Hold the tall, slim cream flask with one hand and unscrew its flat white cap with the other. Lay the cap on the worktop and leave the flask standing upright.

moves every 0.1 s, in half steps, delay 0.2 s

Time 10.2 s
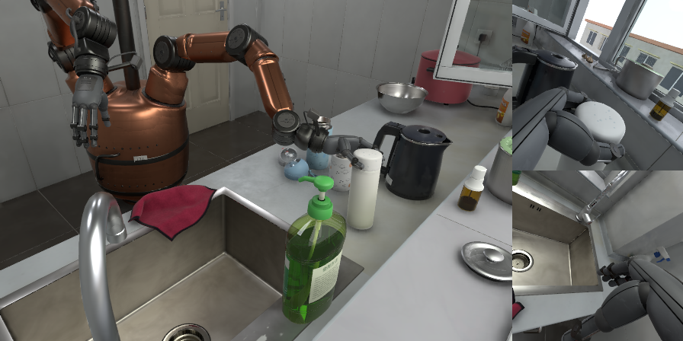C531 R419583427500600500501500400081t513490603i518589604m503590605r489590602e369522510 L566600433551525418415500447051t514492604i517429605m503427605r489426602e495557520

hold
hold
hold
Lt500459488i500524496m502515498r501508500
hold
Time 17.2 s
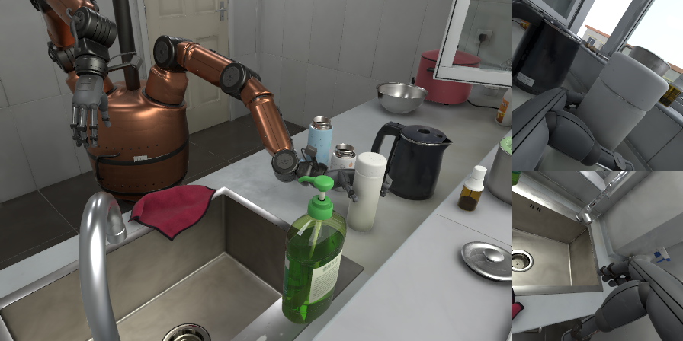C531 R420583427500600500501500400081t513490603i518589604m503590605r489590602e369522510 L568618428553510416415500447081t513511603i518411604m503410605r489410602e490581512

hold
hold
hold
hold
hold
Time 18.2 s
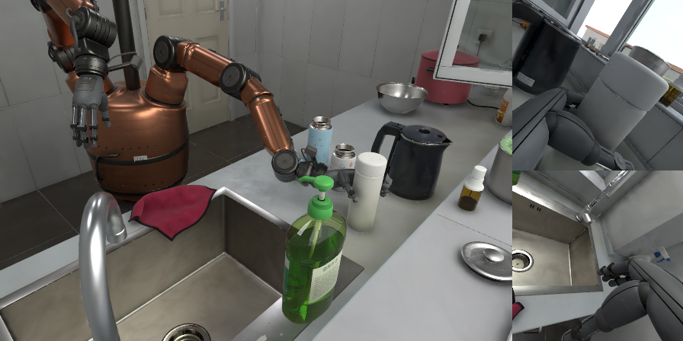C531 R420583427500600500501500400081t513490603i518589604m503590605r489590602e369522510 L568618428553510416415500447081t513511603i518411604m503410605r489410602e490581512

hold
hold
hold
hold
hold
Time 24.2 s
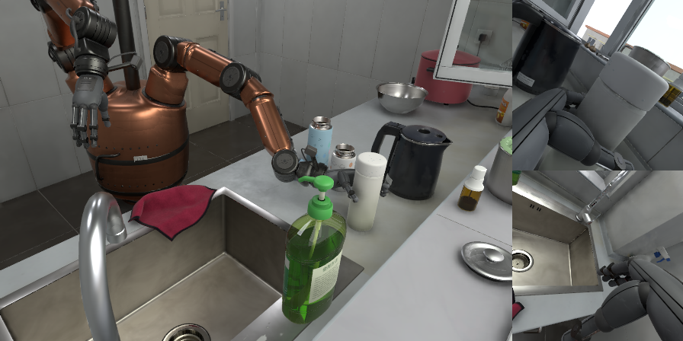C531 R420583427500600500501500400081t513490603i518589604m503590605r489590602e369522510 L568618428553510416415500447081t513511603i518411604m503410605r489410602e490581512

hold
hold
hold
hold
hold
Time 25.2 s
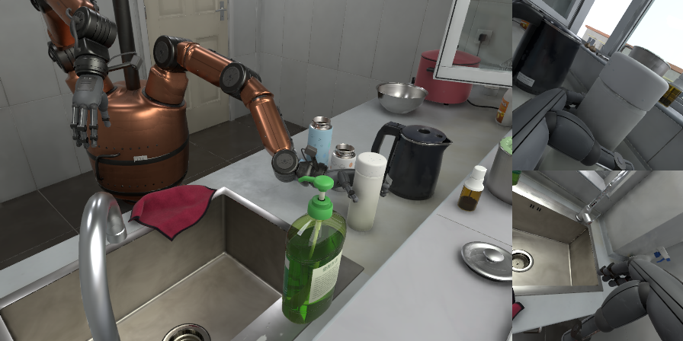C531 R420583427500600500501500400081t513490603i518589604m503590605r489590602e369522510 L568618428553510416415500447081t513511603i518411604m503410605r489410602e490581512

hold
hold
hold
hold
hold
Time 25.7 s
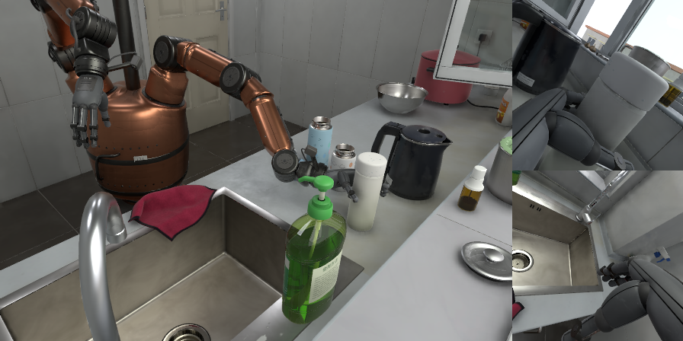C531 R420583427500600500501500400081t513490603i518589604m503590605r489590602e369522510 L568618428553510416415500447081t513511603i518411604m503410605r489410602e490581512

hold
hold
hold
hold
hold
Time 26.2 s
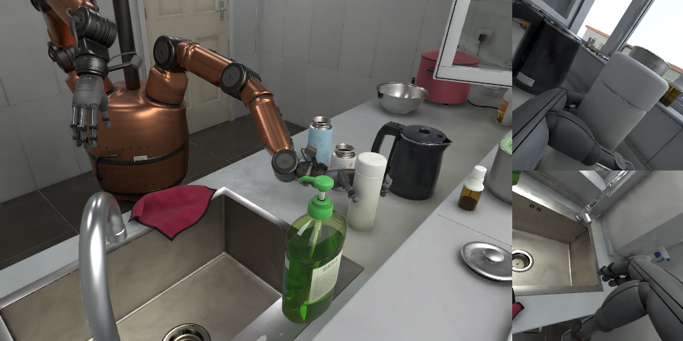C531 R420583427500600500501500400081t513490603i518589604m503590605r489590602e369522510 L568618428553510416415500447081t513511603i518411604m503410605r489410602e490581512

hold
hold
hold
hold
hold
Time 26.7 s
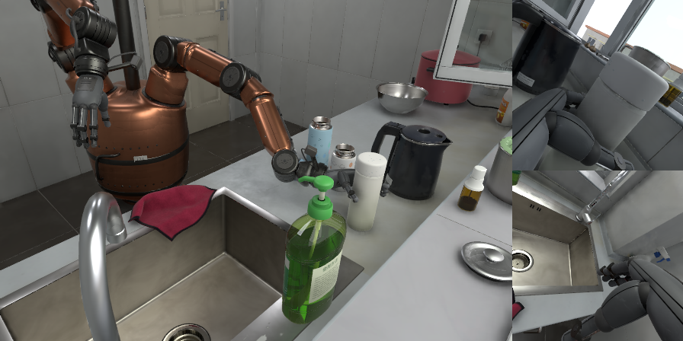C531 R420583427500600500501500400081t513490603i518589604m503590605r489590602e369522510 L568618428553510416415500447081t513511603i518411604m503410605r489410602e490581512

hold
hold
hold
hold
hold
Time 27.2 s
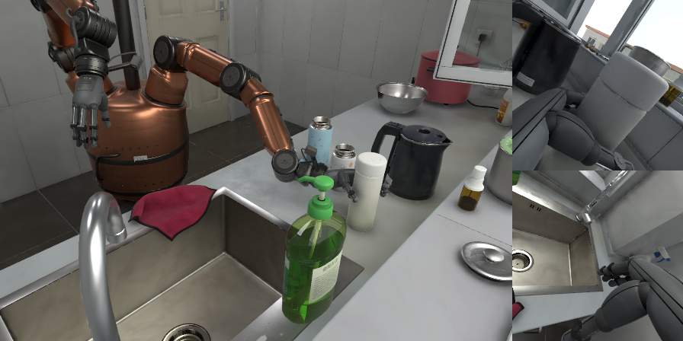C531 R420583427500600500501500400081t513490603i518589604m503590605r489590602e369522510 L568618428553510416415500447081t513511603i518411604m503410605r489410602e490581512

hold
hold
hold
hold
hold
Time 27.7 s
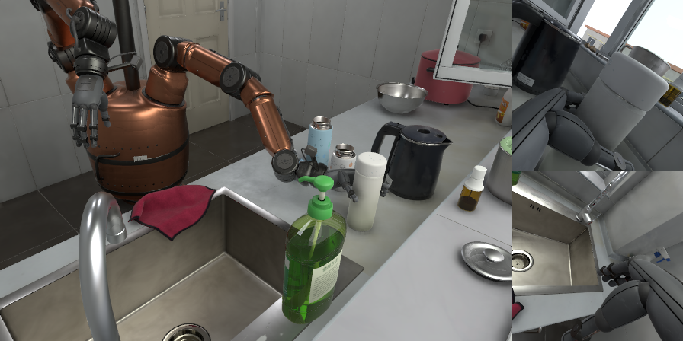C531 R420583427500600500501500400081t513490603i518589604m503590605r489590602e369522510 L568618428553510416415500447081t513511603i518411604m503410605r489410602e490581512

Lt500498501i500501500m500502500r500501500
R499498503501502497500 Lt500490501i500505501m500506500r500505500
R497498503504502494500 Lt500490501i500507501
R495498504505502491500 Li500507500m500506500r500505500
R495498504505504491500 Lt500494500i500506500m500506500r500505500
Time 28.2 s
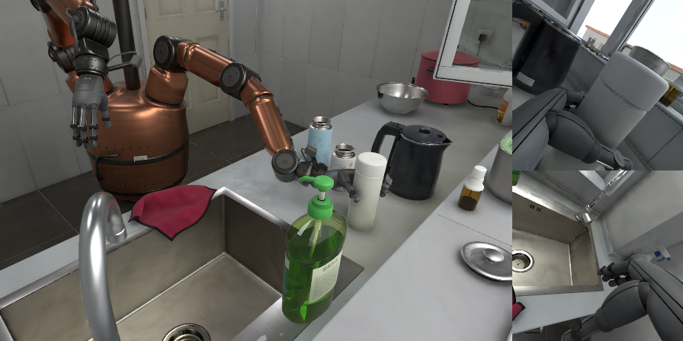C531 R420583427501600501500501400081t513490603i518589604m503590605r489590602e369522510 L568618428553511416415500447078t513505604i517414605m503414605r489414602e490581512

R496498506505504491500 Lt500494500i500505500m500506500r500505500
R496498506505504491500 Lt500494500i500506500m500505500r500505500
R495498504505504491500 Lt500494500i500506500m500505500r500505500
R493498505506506489500 Lt500494500i500506500m500505500r500505500
R493498509509508485500 Lt499500500i500506500m500505500r500505500
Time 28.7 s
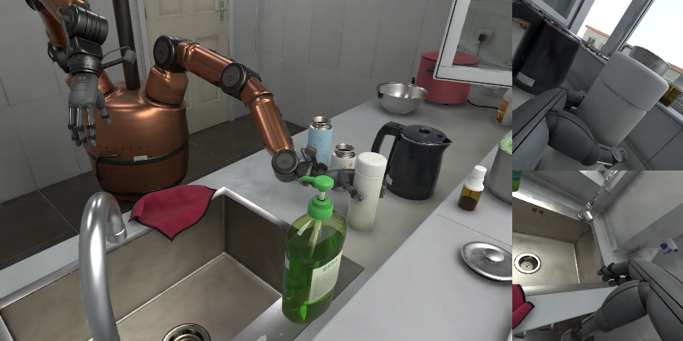C531 R419583428510599505497506400081t513490603i518589604m503590605r489590602e366521510 L568618428553510416415500447059t513495604i517425605m503423605r490421602e490581512

R491496510510508483500 Li500501500m500505500r500505500
R491498510512510482500 Lt500501500m500505500r500505500
R489498511513510479500 Lm500505500r500505500
R489498511513512479500 Lt500492500i500504500m500501500r500501500
R489496511515512479500 Lt501474497i500514499m500504499r500503500
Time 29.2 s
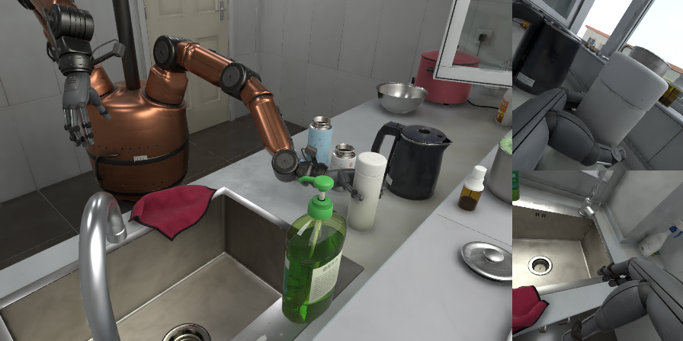C531 R417582431525596513491516402081t513490603i518589604m503590605r489590602e360520509 L568618428553510416415500447053t513495604i517429605m503430605r490428602e490581512

R490496513514514477500 Lt503460490i500522496m500509498r500505500
R488498513516514476500 Lt503458487i500523495m500512497r500507499
R486498514516514476500 Lt503459486i499525494m500515496r500508499
R486498514516516476500 Li499524495
R487498516518518475500 Lm501515497r501508499
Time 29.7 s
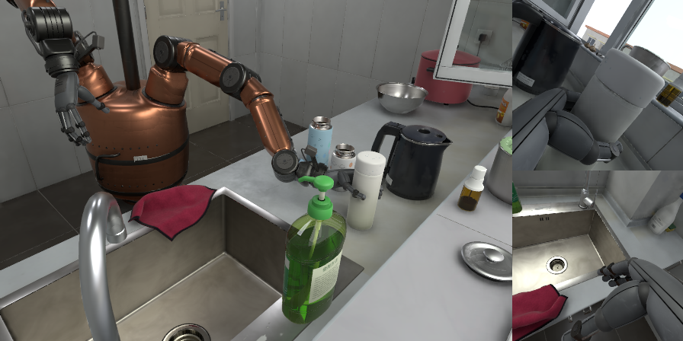C531 R415582434547586522484532407081t513490603i518589604m503590605r489590602e352519509 L568618428553510416415500447043t513488604i518433604m503432605r489429602e490581512

R489498515518518475500 L500494500m501514497
R487498516518518475500 L500476500
R486500519520520475500 L498448501
R486498519520522475500 L494418502500506500500
R486498519520522475500 L486398502500512500500
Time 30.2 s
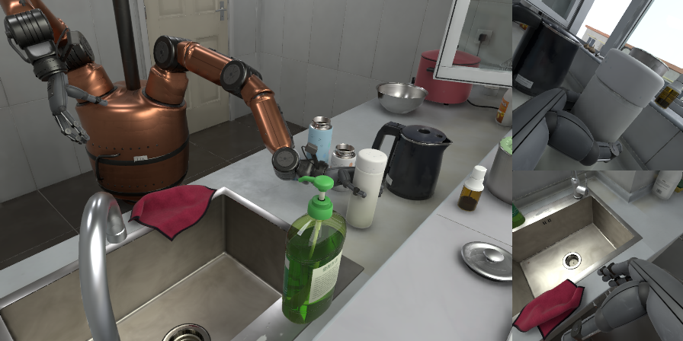C531 R412581438569568524478552417081t513490603i518589604m503590605r489590602e343518510 L568614428553510416415500447043t513488604i517433604m503432605r490430602e491579513

R486498519520522475500 L467398505500518500500
R487500521522522474500 L444406506500524500500
R485498521524524473500 L421422508500528500500
R485498521524526473500 L404442509500528500500
R488500522524526475500 L395462508500528500500
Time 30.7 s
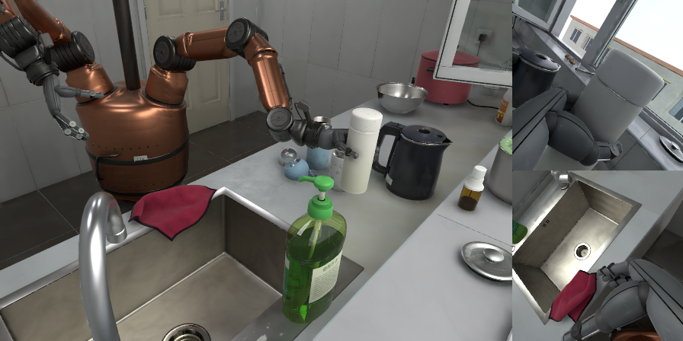C531 R409580443588544518477572435081t513490603i518589604m503590605r489590602e333517512 L558589429539510409408500461043t513488604i517433604m503432605r490430602e494553521

R488498522524526475500 L391478508501528502500e492448533
R488498522526528474500 L386490507501528502500t502461487i500525495
R486498525528528473500 L385496508500528500500
R486500525528528473500 L386498507498528501500
R486500525529530475500 L386500507498528501500
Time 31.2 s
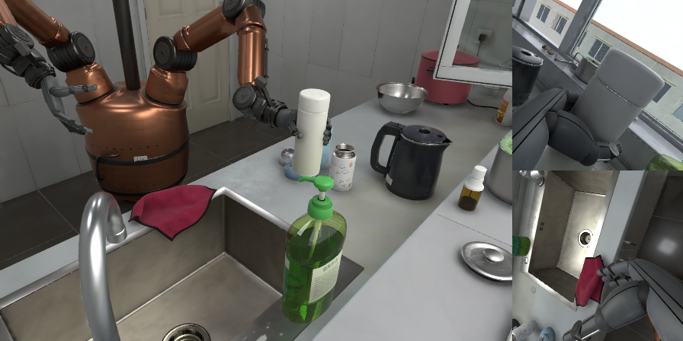C531 R406579448598518500484590460081t513490603i518589604m503590605r489590602e324516516 L528582431514511402401500486043t513488604i517433604m503432605r490430602e492534531

R487498527531532475500 L386500507500528500500
R488498529531532475500 L386498507500528500500
R487500527531532475500 L386498506500528500500
R487500527531534476500e458512515 L386498507500528500500
R488500529533534476500e458514515 L386498507500528500500
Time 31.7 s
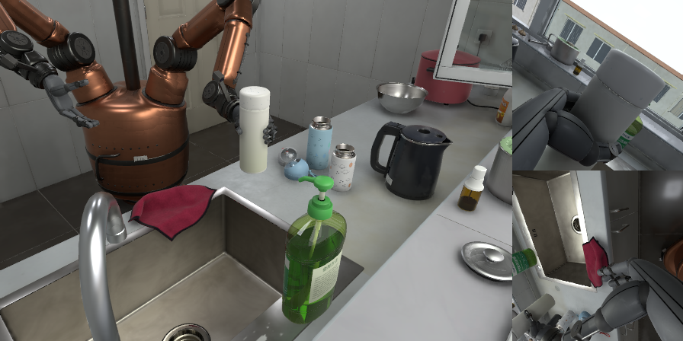C531 R403578454596497472500599490081t513490603i518589604m503590605r489590602e315516521 L496583434488510401401500512043t512488604i517433604m503432605r490430602e488527534

R488500529535534475500e460516514 L388498507500526500500
R488500529536534477500e457522511 L388502507500528500500
R488502529538536476500 L387504509500528500500
R488502529538538476500 L387510514500528500500
R488502529538536478500 L391516518500528500500
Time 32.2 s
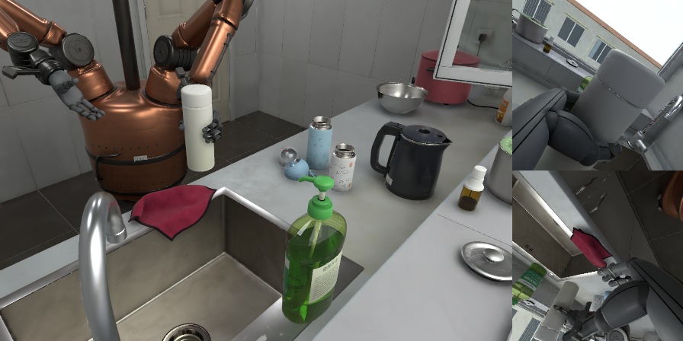C531 R399579461580492440524595519081t513490603i518589604m503590605r489590602e304520525 L464583436463510408407500537043t512488604i517433604m503432605r490430602e485525531

R488504529540536477500 L393526524500528500500
R490506528543538478500 L397534529500528500500e500536463
R489506526545540477500 L401544534500528500500e503548460
R491508525545538477500 L408550540500528500500
R491512525546538479500 L416560543500528500500
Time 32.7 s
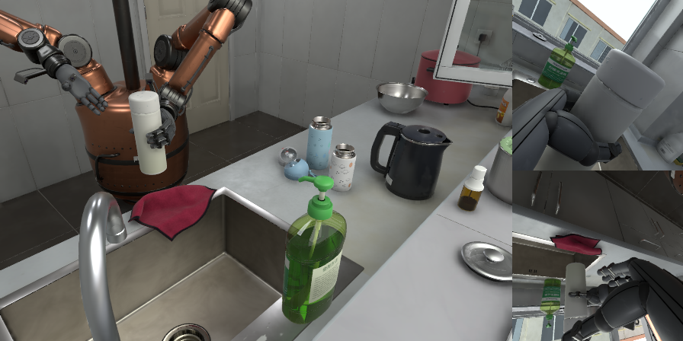C531 R395581468552507415554575538081t513490603i518589604m503590605r489590602e292532525 L434590443440510420420500560043t512488604i517433604m503432605r490430602e483531523

R490512523546540481500 L421564545500526500500
R491516521548540480500 L427570549500526500500
R492518518550540480500 L430574552500528500500
R493522516553540481500 L433576553500528500500
R494524511553538483500 L435574552500528500500
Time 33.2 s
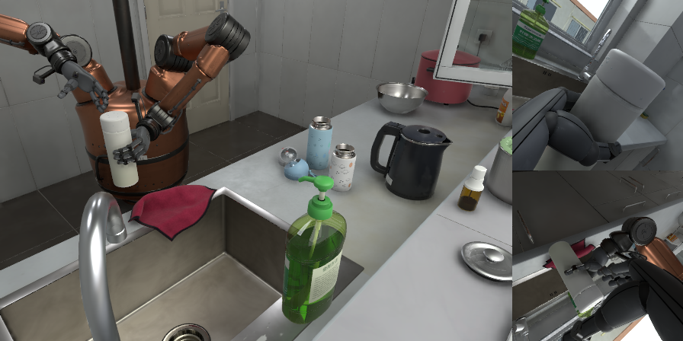C531 R391586474522540411581544539081t513490603i518589604m503590605r489590602e289540522 L411608456422510438438500578043t512488604i517433604m503432605r490430602e482549510

R495526509556538484500 L436574550500528500500
R496528506556540484500e508514482 L436572550502526499500
R496530502559542485500e508522477 L443564547502518499500
R497532499560540484500 L449556540
R498532496561538486500 L459544532500504500500
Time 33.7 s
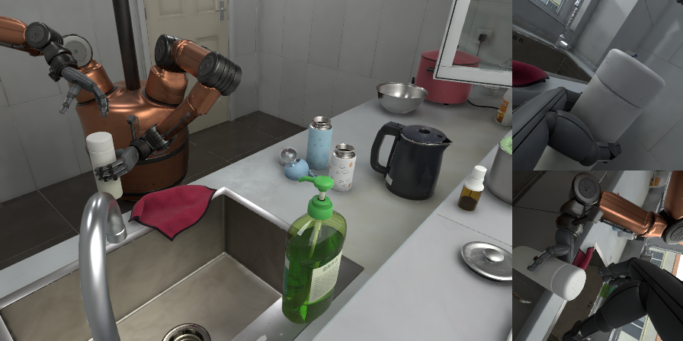C531 R389594478501579438597513519081t513490603i518589604m503590605r489590602e290543518 L393628470409510459459500591043t512488604i517433604m503432605r490430602e476571501

R498534494559538487500 L471532525
R500532494554534489500e505538476 L484516515
R500530494546528492500e505532481
R498534496531516496500e506514489
R499536498516508498500e506502493
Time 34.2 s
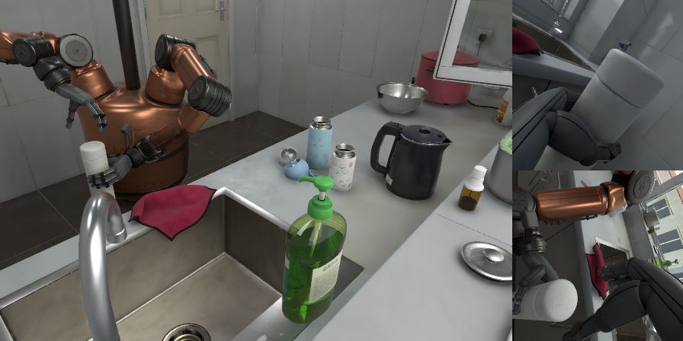C531 R389604478499599489599500486081t513490603i518589604m503590605r489590602e292551512 L385637477408509461461500592043t512488604i517433604m503432605r490430602e469586498

R500522500
hold
hold
hold
hold
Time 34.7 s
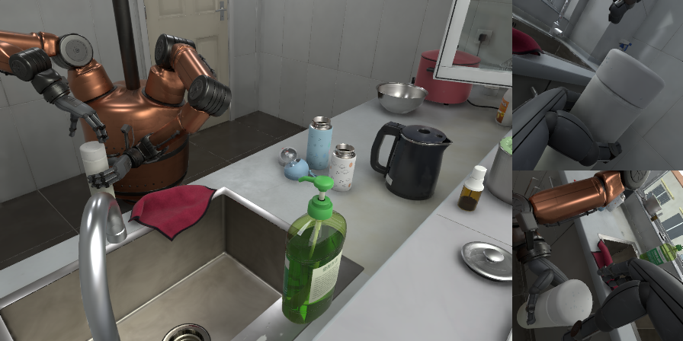C531 R388610479500600500598500480081t513490603i518589604m503590605r489590602e293553510 L385637477408510462461500592043t512488604i517433604m503432605r490430602e469586498

R503516503t500505501i500495501m500495500r500495500e508488499
R508532503e516478496
R508538503t500505501i500494501m500495500r500495500e517480493
R503536503t500506500i500495500m500495500r500495500e515484494
R501528502i500495500m500495500r500495500e511488495
